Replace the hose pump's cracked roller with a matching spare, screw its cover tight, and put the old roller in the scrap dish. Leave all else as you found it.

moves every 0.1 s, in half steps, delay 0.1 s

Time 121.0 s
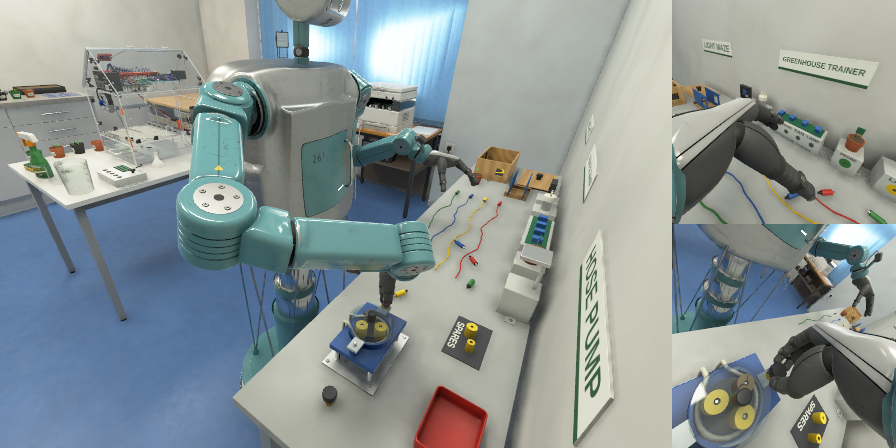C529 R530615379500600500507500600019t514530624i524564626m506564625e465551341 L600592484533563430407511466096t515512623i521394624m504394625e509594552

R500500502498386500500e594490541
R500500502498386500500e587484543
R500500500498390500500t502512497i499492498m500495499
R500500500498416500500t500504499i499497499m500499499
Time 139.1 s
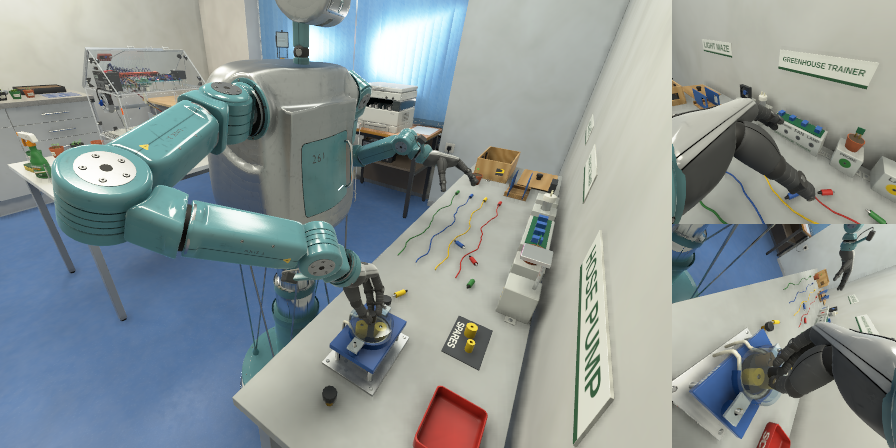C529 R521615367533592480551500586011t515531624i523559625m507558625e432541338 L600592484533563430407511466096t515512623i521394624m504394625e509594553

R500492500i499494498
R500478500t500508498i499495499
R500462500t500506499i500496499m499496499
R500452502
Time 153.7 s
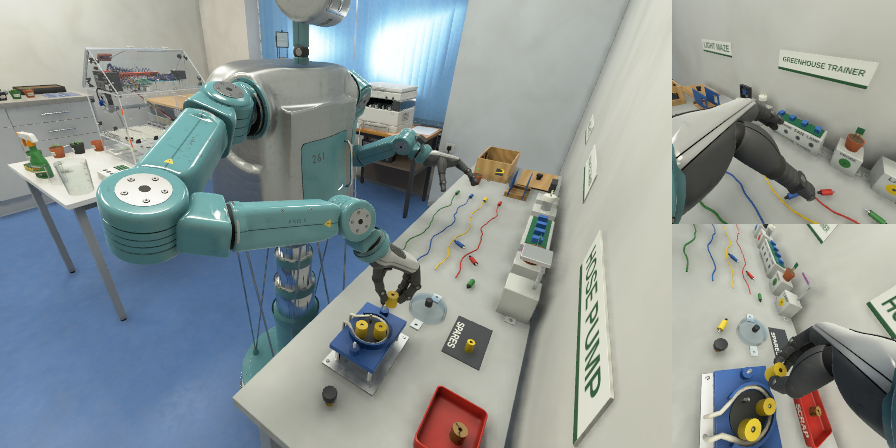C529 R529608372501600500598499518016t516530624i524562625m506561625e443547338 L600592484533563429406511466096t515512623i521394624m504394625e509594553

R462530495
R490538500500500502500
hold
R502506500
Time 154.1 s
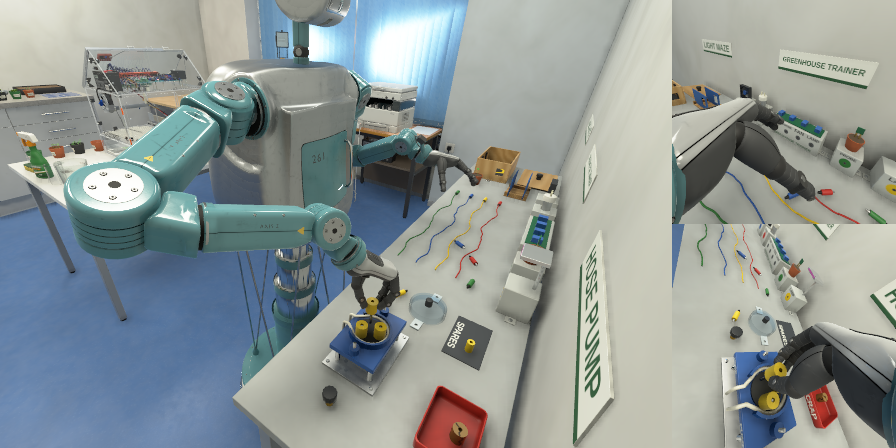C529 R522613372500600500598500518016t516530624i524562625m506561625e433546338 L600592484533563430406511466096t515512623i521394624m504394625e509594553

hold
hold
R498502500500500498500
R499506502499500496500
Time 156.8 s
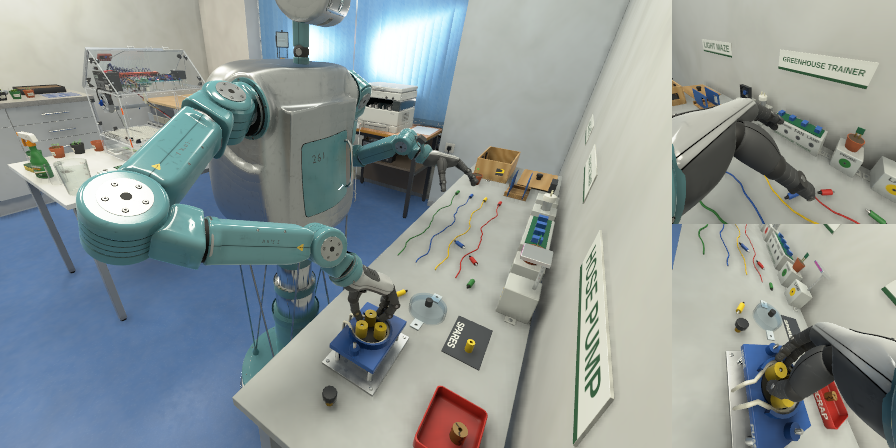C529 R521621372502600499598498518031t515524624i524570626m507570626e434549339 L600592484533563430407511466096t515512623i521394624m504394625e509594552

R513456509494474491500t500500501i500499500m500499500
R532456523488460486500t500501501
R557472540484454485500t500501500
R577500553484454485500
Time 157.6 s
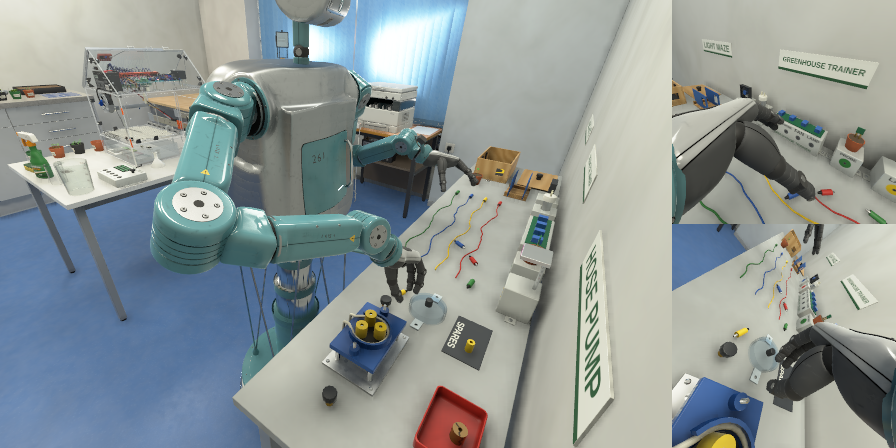C529 R545617386523596486573492568029t515525624i524569626m507569626e455552339 L600592484533563430407511466096t515512623i521394624m504394625e509594552

R576542551479462491500
R559534541482470492500
R537520526488480495500
R515508511
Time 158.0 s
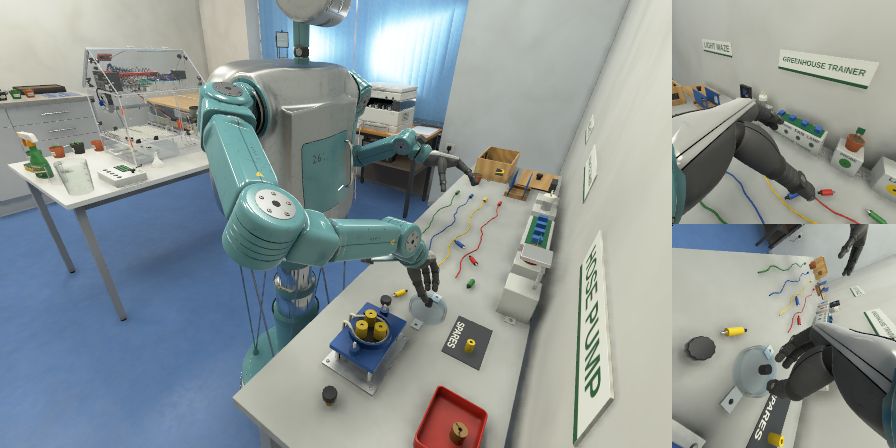C529 R559625396533592480553500585029t515525624i524569626m507569626e476555346 L600592484533563430407511466096t515512623i521394624m504394625e509594552

R502502501
hold
hold
R502514500500506500500
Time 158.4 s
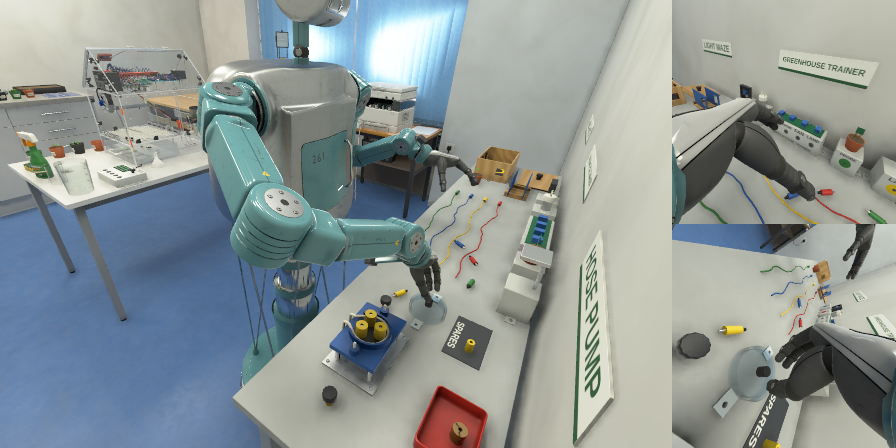C529 R561626396533592480551500586029t515525624i524569626m507569626e478555347 L600592484533563430407511466096t515512623i521394624m504394625e509594552

R502526501500512500500t500503500i500497500m500496500
R500534502500510500500t500505500i500494500m500494500
R500530500m500494500
R500520500t500504500i500494500m500494500
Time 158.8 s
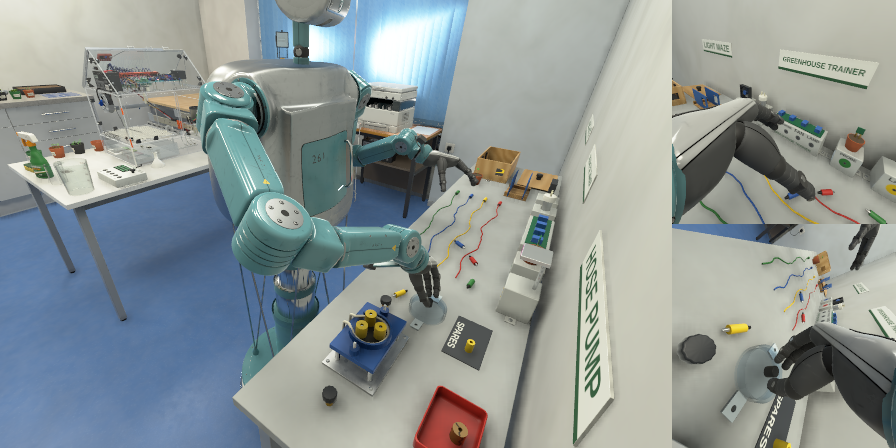C529 R561631397532592478556500583022t515528624i524565626m507565626e478559349 L600592484533563430407511466096t515512623i521394624m504394625e509594552

Rt500504500i500494500m500494500
Rt500504500i500494500m500494500
Rt500504500i500494500m500494500
Rt500499500i500499500m500494500
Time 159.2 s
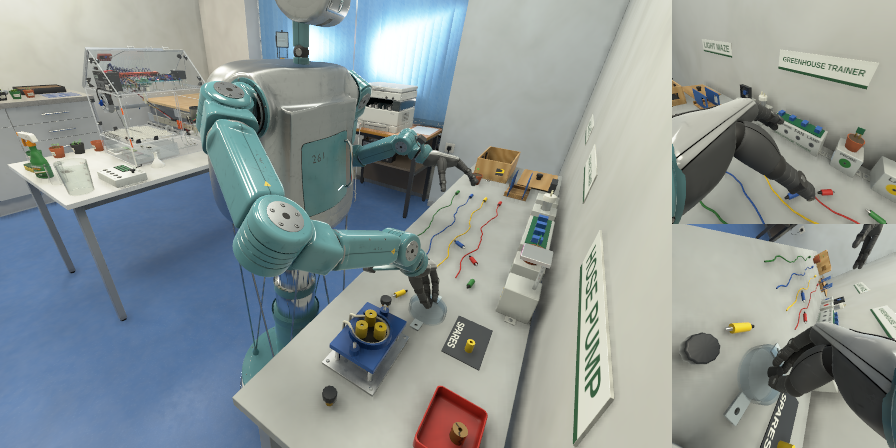C529 R561633397532592478556500583012t515531625i524559626m507558626e478561349 L600592484533563430407511466096t515512623i521394624m504394625e509594552

Rt500503499i499498499m500498499
Rt500508498i499497499m500498498
Rt501513496i499495498m499497497
Rt501513496m499496497
R500488500i499494498m499495498
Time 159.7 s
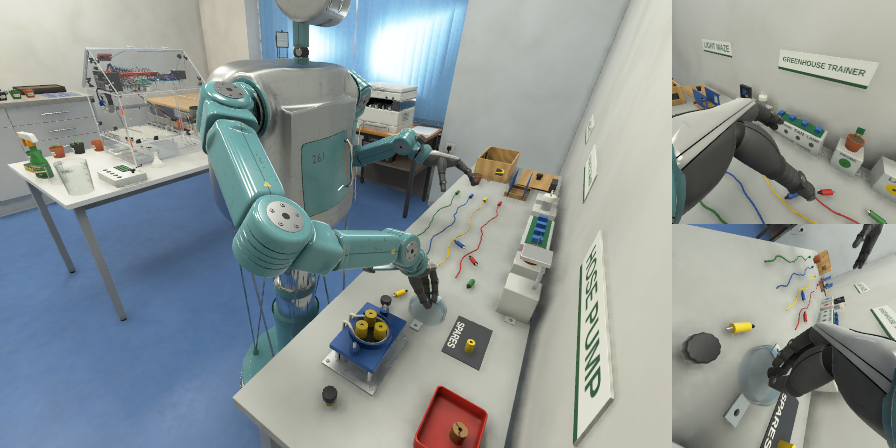C529 R561633397532592478556500583011t515531624i524558626m507557626e478561349 L600592484533563430407511466096t515512623i521394624m504394625e509594552

R500464500t501512497m500495498
R490438492t501511497
R470420477t501507498i499495498m500496498
R452416462500498500500
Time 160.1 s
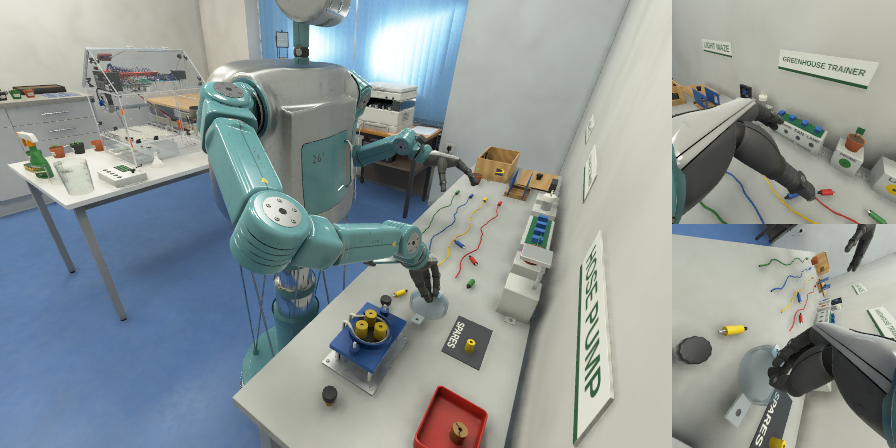C529 R560626396532592478556500583010t515533624i524558626m506557625e477557347 L600592484533563430407511466096t515512623i521394624m504394625e509594552

R439420453t501509498i499494498e432436457
R429434447500496500500t501511497e419438462
R422446441500496500500t501512497i499494498m500495498
R414458436500496500500
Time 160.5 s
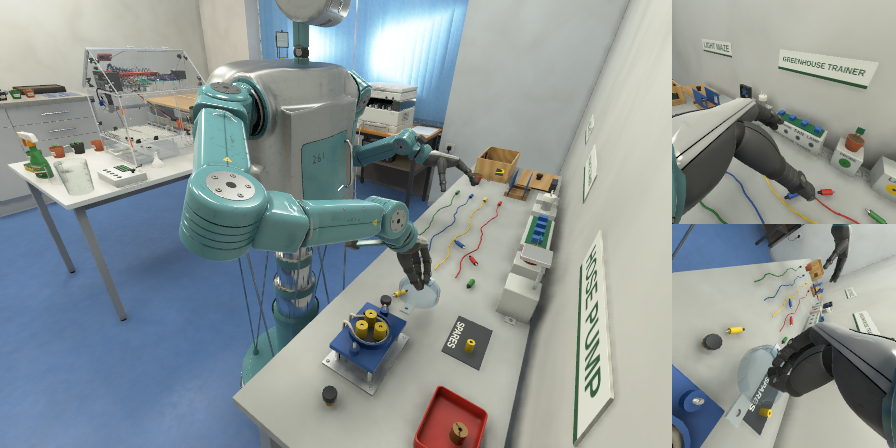C529 R548610387533592478555500584010t515532624i524558626m506557625e463545339 L600592484533563429406511466096t515512623i521394624m504394625e509594553

R412470435500496500500t501511497i498493498
R412480435500496500500
R414490435500496500500
R434510448
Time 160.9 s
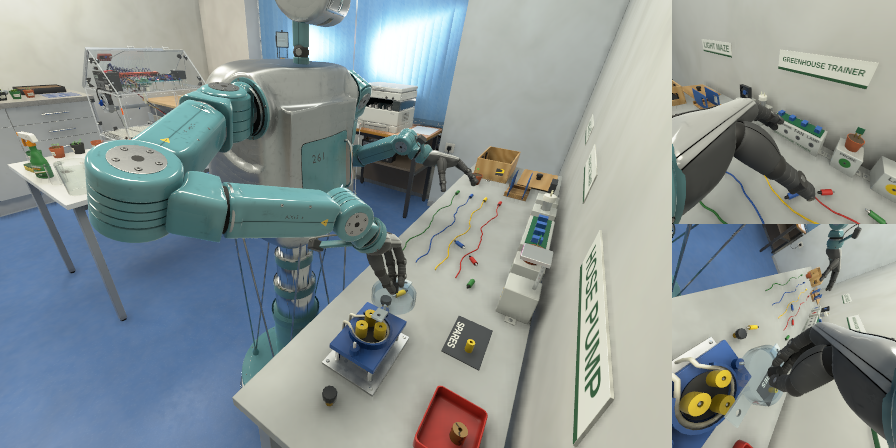C529 R530603374534592479553500585010t515533624i524558626m506557625e440538336 L600592484533563429406511466096t515512623i521394624m504394625e509594553

R467536473
R492542492t501509497i499494498m500496498
R500524498t501508498
Rm500496499
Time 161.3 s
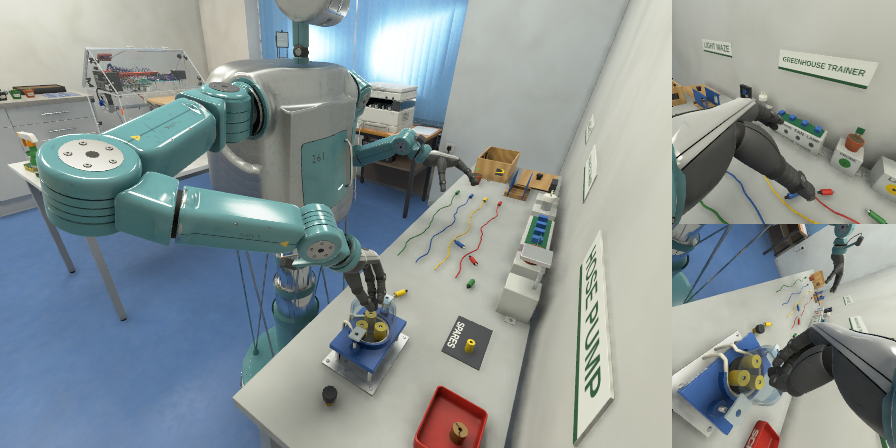C529 R521608367534592480552499586010t515532624i524558626m506557625e430538338 L600592484533563430407511466096t515512623i521394624m504394625e509594553

Ri499495498
hold
hold
R500500500502500501500
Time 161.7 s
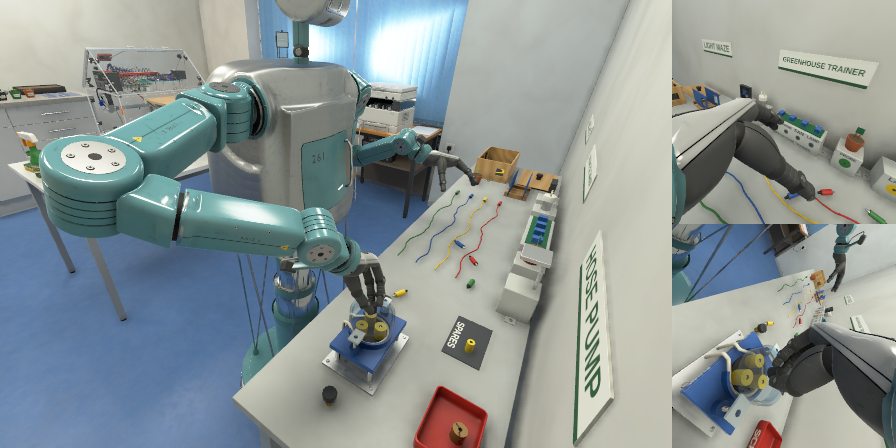C529 R521609367534592480552500586010t515532624i524558626m507557626e430538338 L600592484533563430407511466096t515512623i521394624m504394625e509594552

R500500500503500503500
R500502500505502505500
R502504500505502505500
R502510500
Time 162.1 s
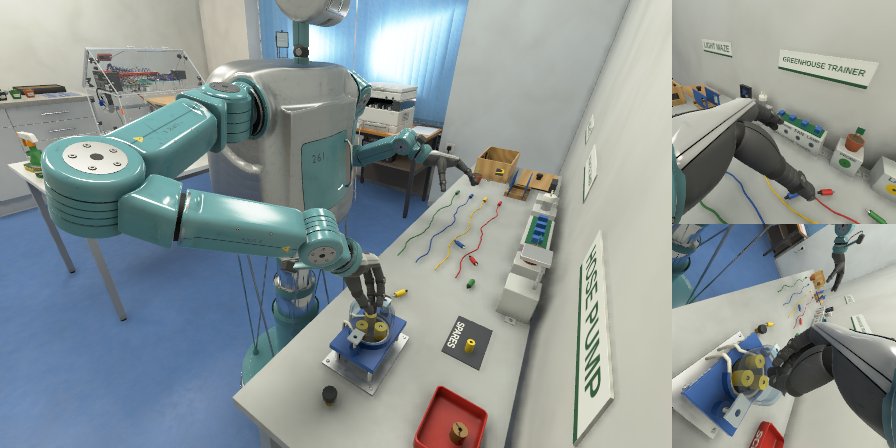C529 R521609367532593481552499585010t515532624i524558625m507557626e431538338 L600592484533563430407511466096t515512623i521394624m504394625e509594552

R500514500502500501500
R498518500
R500518500
R500518500
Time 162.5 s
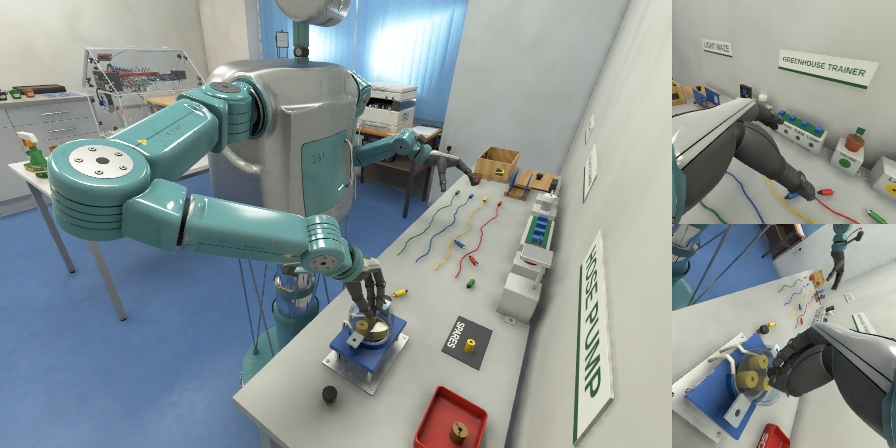C529 R521611367531594483552498585010t515532624i524558625m507556626e432539338 L600592484533563430407511466096t515512623i521394624m504394625e509594552

R500518500
R500514502t501512497
Ri499495499
Rm500496498
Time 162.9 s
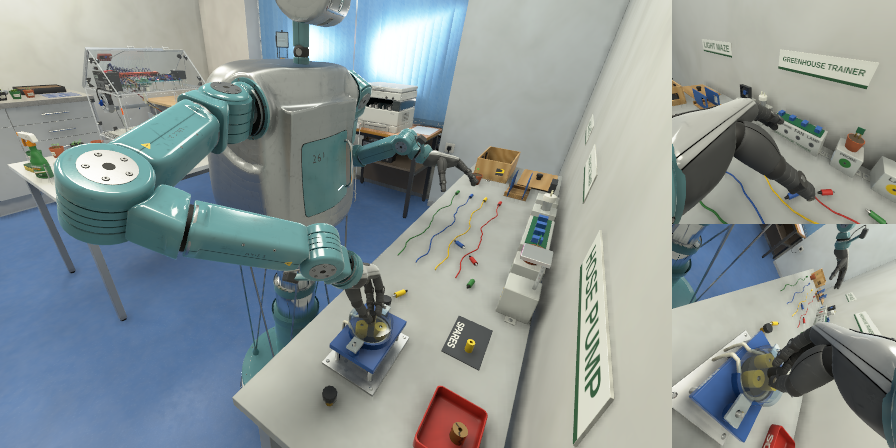C529 R521615367531594483552498585010t515532625i524557625m507556626e433540338 L600592484533563430407511466096t515512623i521394624m504394625e509594552

hold
R500502500t501512497i499494498
Rt501506499i499497499m500497499
Rt500500499i500501500m499500500
Rt500499500m500501500
Rt500498500i500502500m500502500
Rt500498500i500503500m500503500
Rt500497500i500504500m500503500
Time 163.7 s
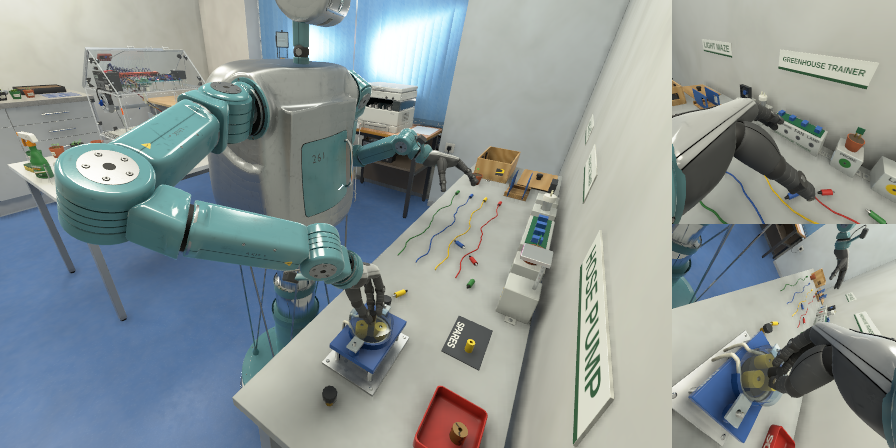C529 R521615367531594483552498585013t515530625i524559626m507558626e433540338 L600592484533563430407511466096t515512623i521394624m504394625e509594552

Rt500493500i500511500m500511500
Rt500491500i500516499m500512499
Rt500495500i500515499
hold
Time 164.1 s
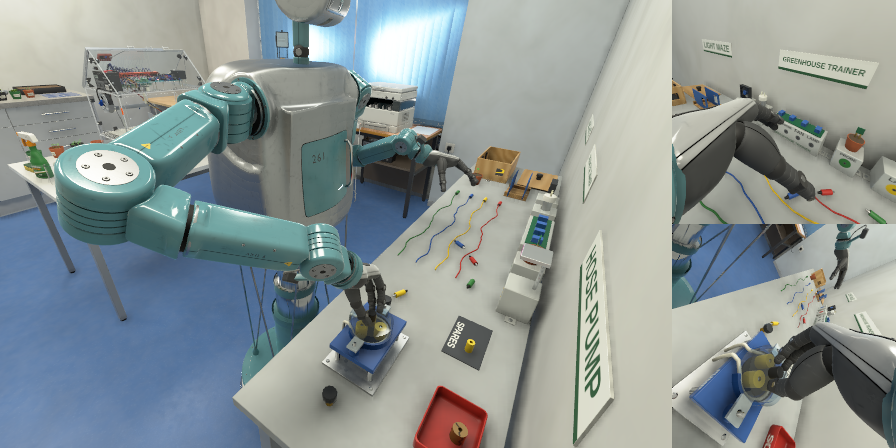C529 R521615367531594483552498585028t515524625i524568625m507567626e433541338 L600592484533563430407511466096t515512623i521394624m504394625e509594552

Ri500500501m500501500
Ri500496501
R500498500i500495501
Ri500496500
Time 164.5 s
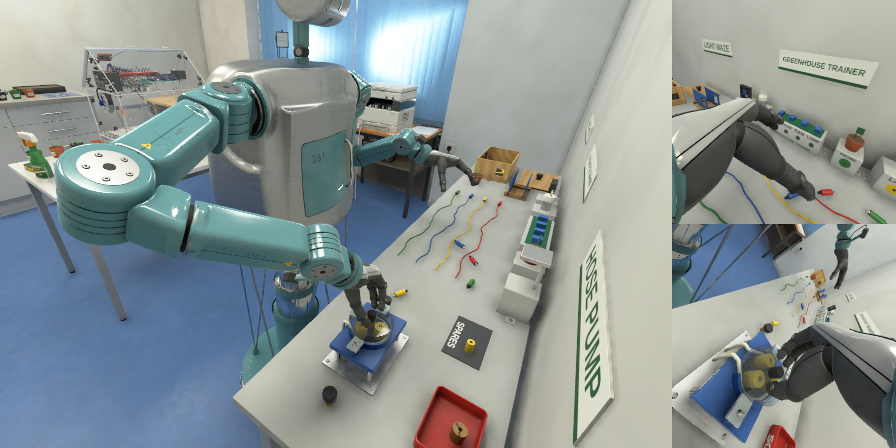C529 R521615367531594483552498585036t515522625i524575625m507571625e433541338 L600592484533563430407511466096t515512623i521394624m504394625e509594552

R500490500
R500472500
R504458507500500502500e501478498
R512454522502500508500e519480495
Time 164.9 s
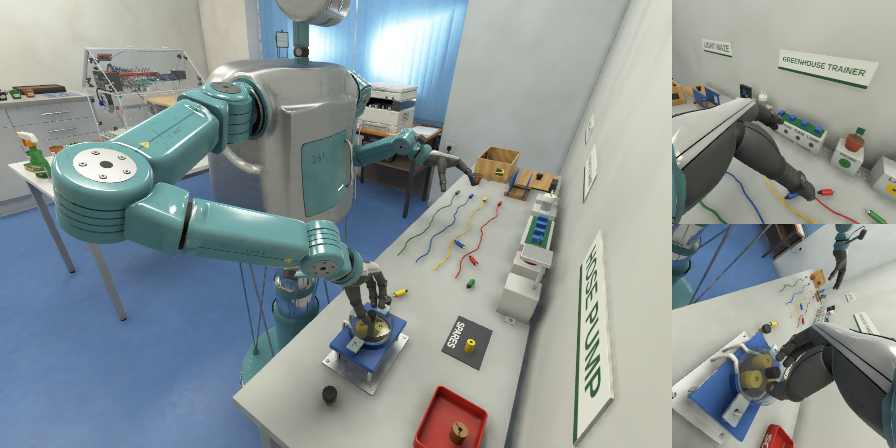C529 R521612367531594483552498585034t515522625i524571626m507571625e432540338 L600592484533563430407511466096t515512623i521394624m504394625e509594552

R524474546505498513500t500498500i500502500m500502500
R536510570511496520500
R543536582512496524500i500502500
R542548587512496526500
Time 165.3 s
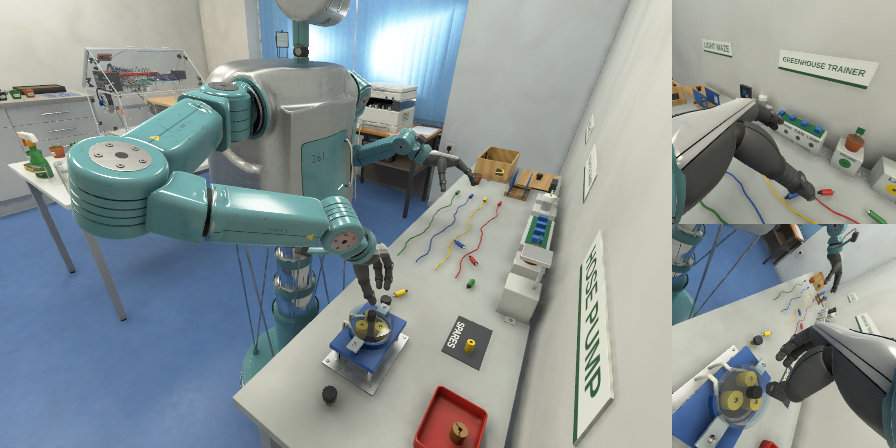C529 R525608376523597488551499586036t515521625i524572626m507573625e441538336 L600592484533563430407511466096t515512623i521394624m504394625e509594552

R538556579512496524500e607530515
R534570570511496520500e594536522
R528570555510496514500
R521558542507498511500
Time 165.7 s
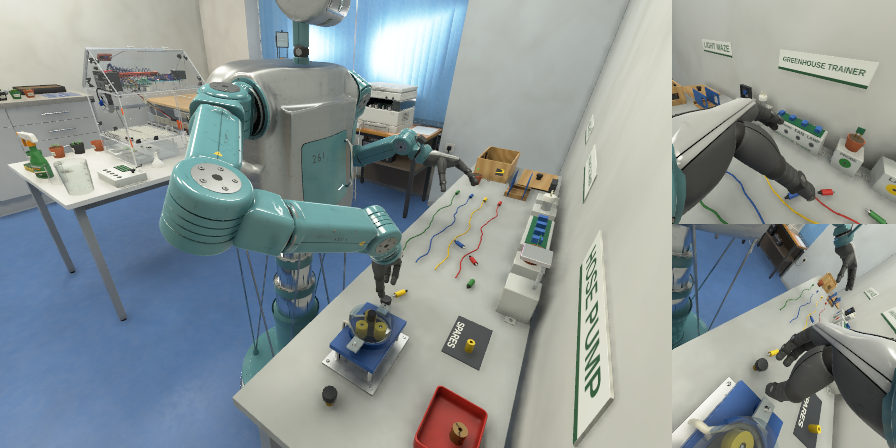C529 R533620393506600496549500587038t514520625i524573626m507573625e463545339 L600592484533563430407511466096t515512623i521394624m504394625e509594552

R512536526504500507500
R505516511
hold
hold
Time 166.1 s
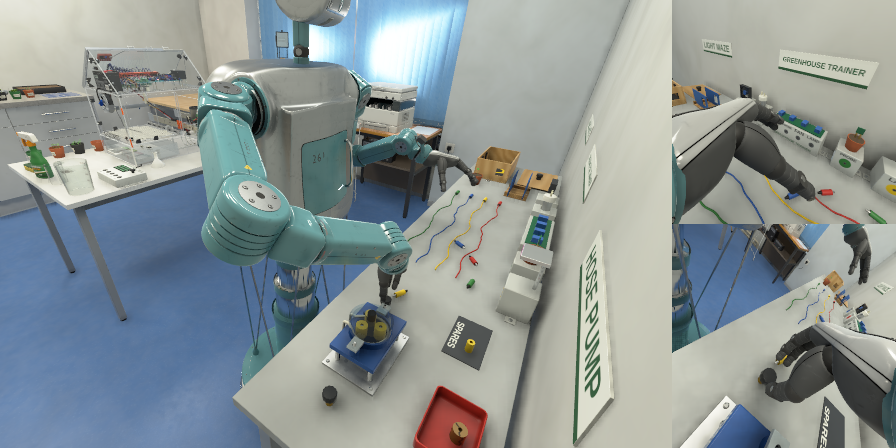C529 R535628399499600500548500588038t514520625i524573626m507573625e471551343 L600592484533563430407511466096t515512623i521394624m504394625e509594552

R500512498
R499526496t501504500i500497500m500497500
R498532499t501506500i500494500m500495500
R498528500t500506500m500495500
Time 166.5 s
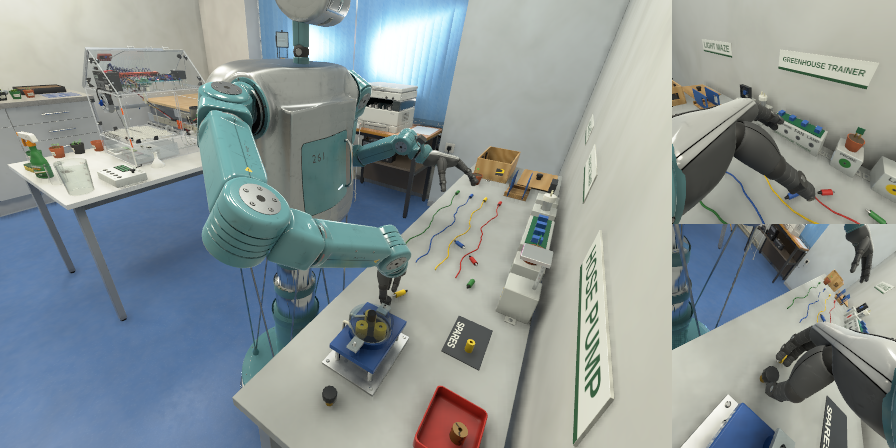C529 R535631399500600500548500588037t515521625i524573626m507573625e471552343 L600592484533563430407511466096t515512623i521394624m504394625e509594552

R500518500t500505500i500494500m500495500
Rt500505500i500494500m500495500
Rt500505500i500494500m500495500
Rt500500499i500499500m500495500
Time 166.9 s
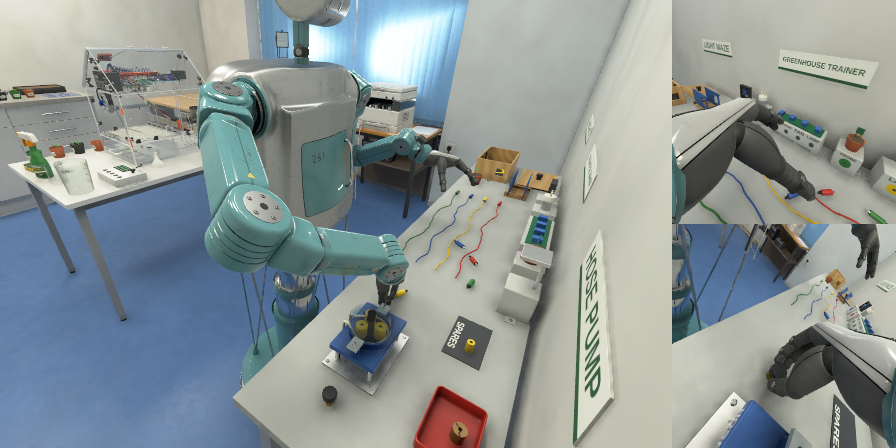C529 R535635399500600500548500588023t515527625i524565626m507566625e471555344 L600592484533563430407511466096t515512623i521394624m504394625e509594552

Rt500504499i499498499m500499499
Rt501509497i499496498m500498498
Rt501514497i499494498m500496498
Rt501511498i499495499m500496499
